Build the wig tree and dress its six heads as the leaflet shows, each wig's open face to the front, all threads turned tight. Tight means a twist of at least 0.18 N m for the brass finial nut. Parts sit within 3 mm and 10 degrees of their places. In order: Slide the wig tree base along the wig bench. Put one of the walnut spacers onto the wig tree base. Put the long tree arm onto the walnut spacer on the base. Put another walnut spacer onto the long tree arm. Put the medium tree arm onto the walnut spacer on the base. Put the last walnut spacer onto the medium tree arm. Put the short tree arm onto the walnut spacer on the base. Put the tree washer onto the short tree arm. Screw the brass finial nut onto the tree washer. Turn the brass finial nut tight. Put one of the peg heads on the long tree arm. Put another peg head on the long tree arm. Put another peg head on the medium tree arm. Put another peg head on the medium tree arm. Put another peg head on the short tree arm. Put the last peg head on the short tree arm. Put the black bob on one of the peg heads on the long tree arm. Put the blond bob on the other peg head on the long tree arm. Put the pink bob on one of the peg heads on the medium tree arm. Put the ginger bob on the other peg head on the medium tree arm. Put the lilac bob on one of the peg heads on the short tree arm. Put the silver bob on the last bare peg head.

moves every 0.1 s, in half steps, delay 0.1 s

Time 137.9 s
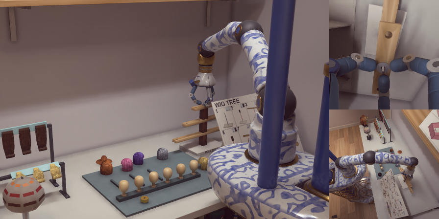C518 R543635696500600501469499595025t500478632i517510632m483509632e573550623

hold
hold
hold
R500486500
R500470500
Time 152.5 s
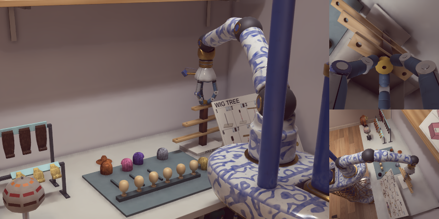C518 R543630695499600501575500566022t500482647i517509647m484510646e571547621

R503502499500610500500
R501502498500610500500
R501500498500610500500
R501500498500610500500
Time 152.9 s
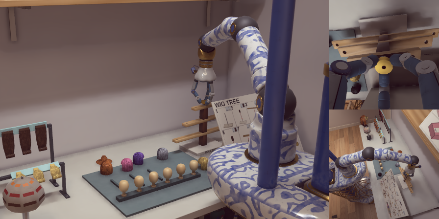C518 R543630696499600501600501503022t500482647i517509646m483510646e568546620

R501500498498612499500
R501500498498612499500e484502496
R501500498500586500500m507493497
R501500498500540500500
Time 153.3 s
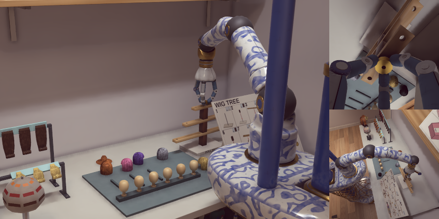C518 R543630696500600501570501429022t500481647i516509646m483509646e564546619

R501500498500510500500
hold
hold
Rt500505498i495497498m505497498
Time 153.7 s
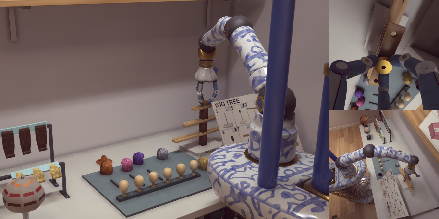C518 R543630695499600501547501412023t500480647i517509647m482509646e563545619

Rt500501500i500500501m501500500
Rt500499500i501501500m499501500
Rt500499500i501501500m498501500
Rt500498499i502501499m498501500
Rt500498500i502502500m497501500
Rt500494499i505503500m496503500
hold
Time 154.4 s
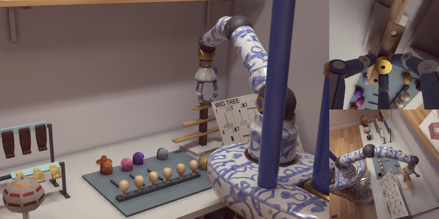C518 R543630695499600501548501412029t500478647i519511647m480510646e563545619

Rt500497500m498502500
hold
R500500500500476500500
R500498500500434500500
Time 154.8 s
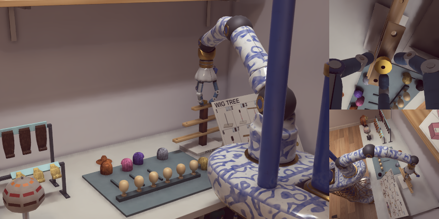C518 R543630695499600501549501413037t500474647i522513647m477513646e563545619

R500498500500404500500
R500496500500394500500
R500498500500394500500
R500500500500392500500
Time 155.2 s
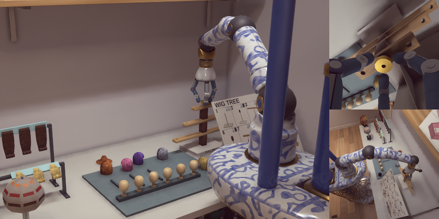C518 R543630695499600501594501465037t500474647i523513647m477513646e566545620

R500500500500394500500
R500500500500392500500e525504508
R500500500500392500500
R500500500500394500500
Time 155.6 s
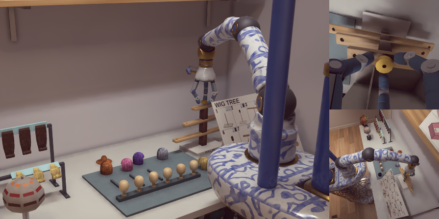C518 R543630695500600501594500533037t500474647i523513647m477513646e570546621

R501498498500394500500
R501498498500394500500
R500500500500394500500
R499500502500394500500
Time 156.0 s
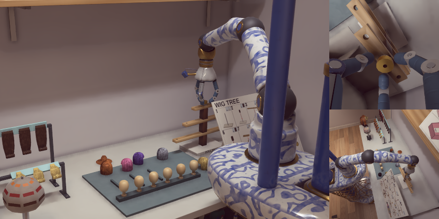C518 R543630695500600501543499590037t500474647i523513647m477513646e574547622

R500500500500394500500e523510507
R501500498500394500500
R500500500500392500500
R500498500500394500500
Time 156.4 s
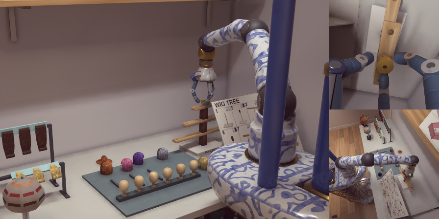C518 R543630695499600501456499590037t500474647i523513647m477513646e578549623

R500500500500394500500
R500500500500394500500
R498500499500394500500e519514507
R500500500500394500500
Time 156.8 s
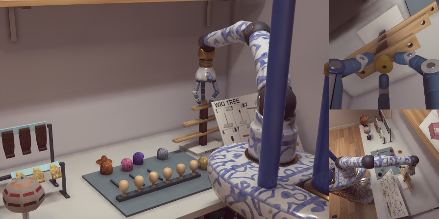C518 R543630695499600501409499541037t500474647i523513647m477513646e581551625

R502500501500394500500
R500498500502392501500
R498500499502392501500
R500502500501394498500
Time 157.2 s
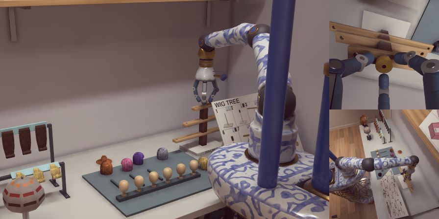C518 R543630695499600501407500463037t500474647i523513647m477513646e585553626

R500502500501392498500e514518508
R500502500500392500500
R500502500500416500500
R500500500500458500500
